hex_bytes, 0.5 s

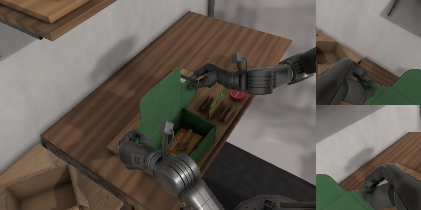R 66 645 709, -88 47 -9, -11 0 99, 0, tips 14 39 124, 24 50 126, 6 54 125, -9 41 57, -21 40 52. L -102 645 507, -5 47 88, 100 0 5, 0, tips 14 -38 124, 23 -50 125, 6 -54 126, -10 -40 60, -21 -40 55. Base. Camera 840, -4 72 69, 100 6 0

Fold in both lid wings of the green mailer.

7F77047ED4B88089C3FFC8008008008008008008008008007F781A7ED8008008007EF8FD7E9B5280A63FFFF8008008008008008008008008008027F47E07F97F87E5800800800
